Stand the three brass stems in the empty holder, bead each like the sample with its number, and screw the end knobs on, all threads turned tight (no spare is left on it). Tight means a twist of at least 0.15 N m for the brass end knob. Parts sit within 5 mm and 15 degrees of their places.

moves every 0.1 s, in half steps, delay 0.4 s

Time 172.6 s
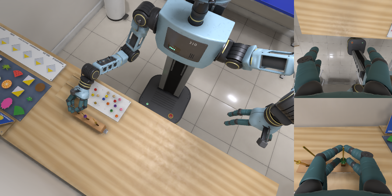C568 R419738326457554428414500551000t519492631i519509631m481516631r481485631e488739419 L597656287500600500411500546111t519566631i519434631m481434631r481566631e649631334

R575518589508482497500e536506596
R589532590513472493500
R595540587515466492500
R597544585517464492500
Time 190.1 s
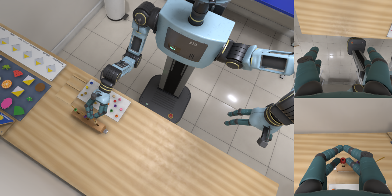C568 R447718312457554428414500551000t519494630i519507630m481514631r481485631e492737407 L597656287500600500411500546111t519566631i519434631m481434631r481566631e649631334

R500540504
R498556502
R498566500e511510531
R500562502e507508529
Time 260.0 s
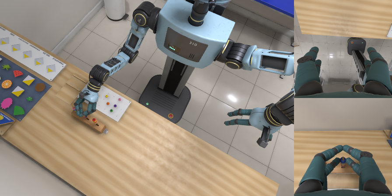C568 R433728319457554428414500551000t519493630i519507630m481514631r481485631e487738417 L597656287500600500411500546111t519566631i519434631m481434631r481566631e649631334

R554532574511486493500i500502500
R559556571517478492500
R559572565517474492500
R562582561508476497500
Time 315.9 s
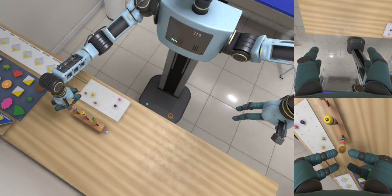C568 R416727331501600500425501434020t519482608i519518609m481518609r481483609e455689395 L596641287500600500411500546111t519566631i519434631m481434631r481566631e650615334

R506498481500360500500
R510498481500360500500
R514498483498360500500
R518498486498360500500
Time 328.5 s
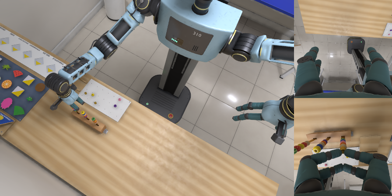C568 R422727331501600500424501565003t519490609i519510609m481505607r481495607e460695394 L596641287500600500411500546111t519566631i519434631m481434631r481566631e649615334

R501500488502594500500
hold
R500500500500516502500
hold
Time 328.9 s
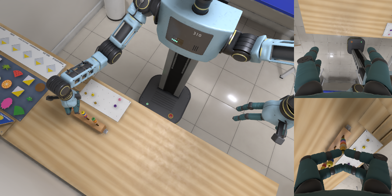C568 R424727328501600499498501600003t519490609i519510609m481505607r481495607e466695388 L597641287500600500411500546111t519566631i519434631m481434631r481566631e649615334

hold
hold
R502498504500496500500t500506495i500491494m500494496r500506496
R502498504500494500500t500502499i500497499m500498499r500502499
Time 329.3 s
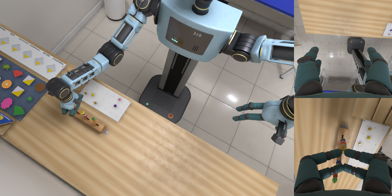C568 R424727326500600500529500596003t519490609i519510609m481505607r481495607e468694385 L597641287500600500411500546111t519566631i519434631m481434631r481566631e649615334

R502500504500490500500t500499500i500501500m500501500r500499500
R501500506500484500500t500496500i500504500m500503500r500497500
R501500508500462500500t500494500i500506500m500505500r500495500
R501498512500436500500t500491500i500509500m500509500r500491500
R500498518500404500500t500495500i500505500m500509501r500491501e477502526
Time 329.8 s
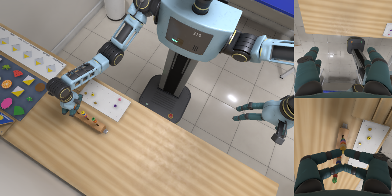C568 R424727326500600500528500596003t519490609i519510609m481506607r481494608e468695385 L597641287500600500411500546111t519566631i519434631m481434631r481566631e649615334

R497498524500380500500e470502533
R493500523498366498500e466498537
R489500523498360498500
R484500518498360498500
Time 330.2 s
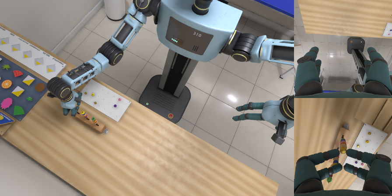C568 R424727327500600500502500600017t519483609i519517610m481512608r481488608e467695387 L597641287500600500411500546111t519566631i519434631m481434631r481566631e649615334

R480498516500358500500
R479498512500358500500
R479498506498358500500
R480500502498360500500
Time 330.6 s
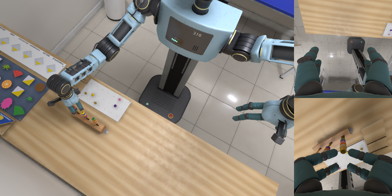C568 R422728331500600500430500572019t519482609i519518610m481517609r481483609e461695393 L597641287500600500411500546111t519566631i519434631m481434631r481566631e649615334

R478500498498360500500
R481498494500358500500
R483498488500358500500
R486498484500358500500
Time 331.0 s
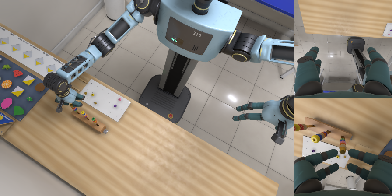C568 R419728332500600500400500496019t519482609i519518610m481517609r481483609e456691396 L596641287500600500411500546111t519566631i519434631m481434631r481566631e649615334

R490498481498358500500
R494498479498358500500
R500498480498358500500
R506498481498358500500
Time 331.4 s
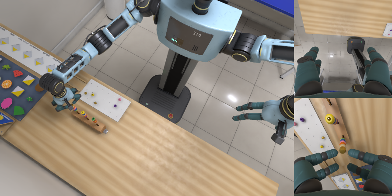C568 R415728331500600500437500423019t519482609i519518610m481517609r481483609e454686395 L596641287500600500411500546111t519566631i519434631m481434631r481566631e649615334

R510498481498358500500
R514498483500358500500
R517498488500358502500
R521498490498358502500
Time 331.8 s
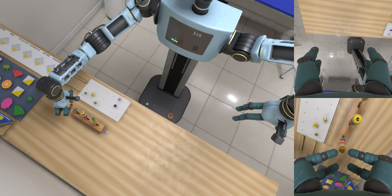C568 R414728327501600500516500401019t519482609i519518610m481517609r481483609e454681392 L596641287500600500411500546111t519566631i519434631m481434631r481566631e649615334

R523498494498360500500
R522498500500360500500
R524498505500358500500
R523500509500358500500
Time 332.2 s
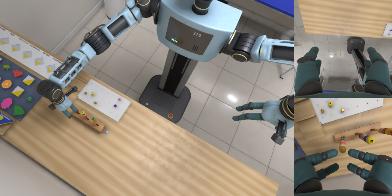C568 R416728324501600500578500438019t519482609i519518610m481517609r481483609e454679390 L596641287500600500411500546111t519566631i519434631m481434631r481566631e649615334

R521500512500366500500
R513500511500406500500
R507498509500450500500
hold
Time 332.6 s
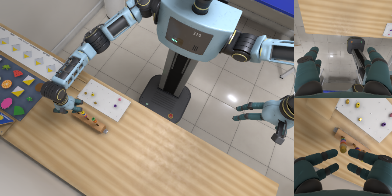C568 R420727323500600500599500517019t519482609i519518610m481517609r481483609e453680392 L596641287500600500411500546111t519566631i519434631m481434631r481566631e649615334

hold
hold
R502498502498502498500t500505500i500495500m500496501r500505501
hold
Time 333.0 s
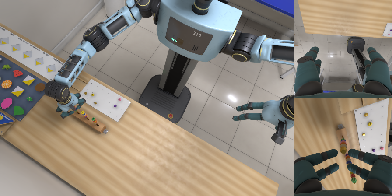C568 R422728324500600500570500571019t519482609i519518610m481517609r481483609e451681395 L596641287500600500411500546111t519566631i519434631m481434631r481566631e649615334

R502500504500504500500t500505499i500495499m500495500r500505500
R502500502500506500500t500505500i500495500m500495500r500505500
R500500502500510500500t500505500i500495500m500495500r500505500
R500498500500516500500t500505500i500495500m500495500r500505500
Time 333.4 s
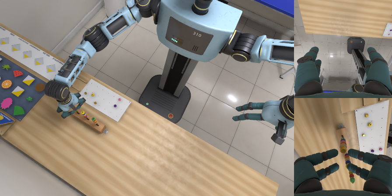C568 R422727324500600500570500572015t519484609i519516610m481516609r481485609e451681395 L596641287500600500411500546111t519566631i519434631m481434631r481566631e649615334

R496498500500536500500t500500499i500499500m500495500r500505500
R492500497500562500500t500499500m500495500r500505500
R487500495500594500500t500503498i500496497m500498498r500502498e508490481
R482500496500620500500t500504498i500495497m500498497r500503497e508488479
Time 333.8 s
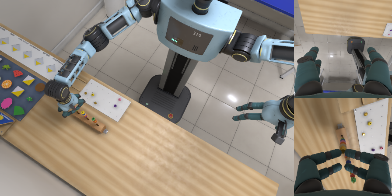C568 R422728324501600500573500568004t519490610i519510610m481509609r481491609e452681395 L596641287500600500411500546111t519566631i519434631m481434631r481566631e649615334

R480500498500634500500t500504498m500498497
R479500504500640500500t500504498i500494497m500497497r500503497
R479500510502642500500t500505497i500494496m500496497r500504497
R480500514502642500500i500493495
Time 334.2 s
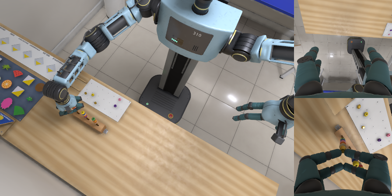C568 R420728323501600500597499526003t519490609i519510609m481507609r481494609e453680392 L597641287500600500411500546111t519566631i519434631m481434631r481566631e649615334

R482500516500642500500
R486500521500642502500t500506496i500492494m500495496r500505496
R489500523500642502500
R495500526500642500500i500490493m500494495r500506495
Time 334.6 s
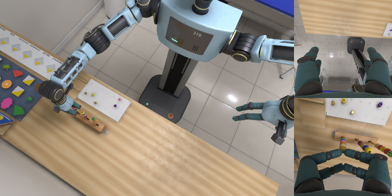C568 R417728324501600500584499446003t519491609i519510610m481507608r481494608e454679390 L596641287500600500411500546111t519566631i519434631m481434631r481566631e650615334

R499500526500642500500
R505500525500642500500t500507495i500489492m500493495r500507495
R510500523502642498500
R514500522500642498500t500508494i500488491m500492494r500508494
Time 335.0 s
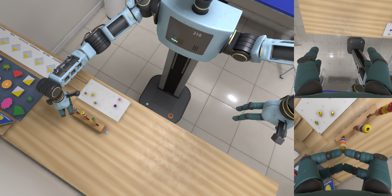C568 R414728326500600500526500403003t519491609i519510609m481506607r481495608e454681392 L597641287500600500411500546111t519566631i519434631m481434631r481566631e650615334

R518498518502642500500e507524511
R520498516502642500500e509526509
R523498511502642500500
R523500507500642500500
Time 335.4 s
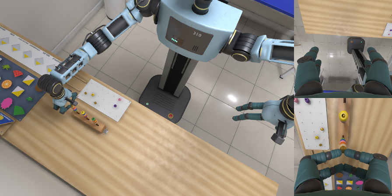C568 R415728330501600500445500417003t519491609i519510609m481506607r481495607e454686395 L596641287500600500411500546111t519566631i519434631m481434631r481566631e650615334

R524500501500642500500
R525500497500642500500
R523500490500642500500
R519498488502642500500
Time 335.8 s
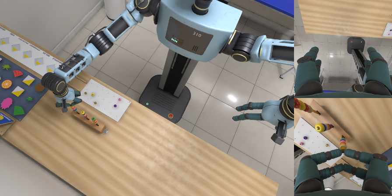C568 R418728332500600500401500486003t519491609i519510609m481506607r481495607e455691397 L596641287500600500411500546111t519566631i519434631m481434631r481566631e649615334

R516498484502642498500
R512498481500642498500
R506498481500642500500
R502500482502634502500
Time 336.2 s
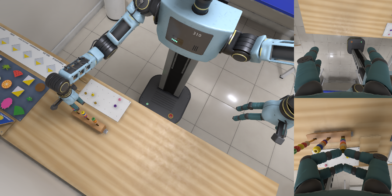C568 R422728331500600499424500565003t519491609i519510609m481506607r481495607e460695394 L596641287500600500411500546111t519566631i519434631m481434631r481566631e649615334

R501500488502594500500
R501498494500550500500
hold
hold
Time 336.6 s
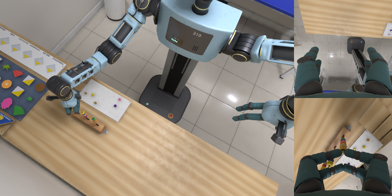C568 R424728328501600500498500600003t519491609i519510609m481506607r481495607e466696388 L596641287500600500411500546111t519566631i519434631m481434631r481566631e649615334

hold
R502498504500496500500t500506496i500491494m500494496r500506496
R502498504500494500500t500502499i500497498m500498499r500502499
R502500504500490500500t500499500i500501500m500501500r500499500
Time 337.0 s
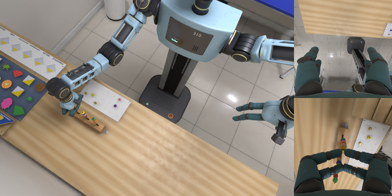C568 R424728326501600500530500595003t519491609i519510609m481506607r481495607e468694385 L597641287500600500411500546111t519566631i519434631m481434631r481566631e649615334

R502500504500484502500t500496500i500503500m500503500r500497500
R501500508500462502500t500494500i500506500m500505500r500495500e489500513
R503500512500436500500t500491500i500509500m500509501r500490501e484502518
R500498518500406500500t500495500i500505500m500508501e477504526
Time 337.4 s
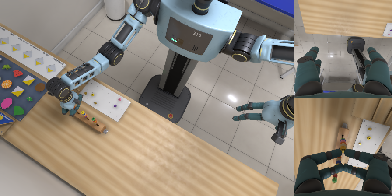C568 R424728326501600500527500596004t519490609i519510610m481507608r481494608e468695385 L597641287500600500411500546111t519566631i519434631m481434631r481566631e649615334

R498498522500384500500m500506501r500493501
R493498523498370500500
R489500523500364498500
R486500521500362498500
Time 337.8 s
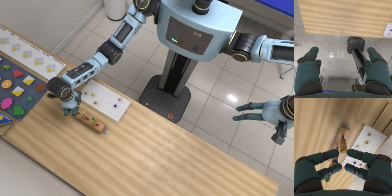C568 R424728328500600500494500600019t519482609i519517610m481514608r481486609e466695388 L597641287500600500411500546111t519566631i519434631m481434631r481566631e650615334

R482500516500362500500
R481500512498364500500
R479498506498364500500
R480498502498364498500
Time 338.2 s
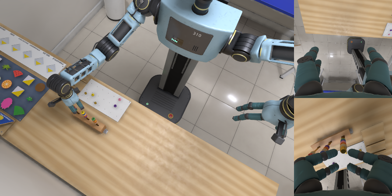C568 R423728331500600500432500574019t519482609i519518610m481517609r481483609e462696392 L597641287500600500411500546111t519566631i519434631m481434631r481566631e649616334

R478498498500362500500
R481498494498362500500
R483498490498362500500
R485498488498364500500
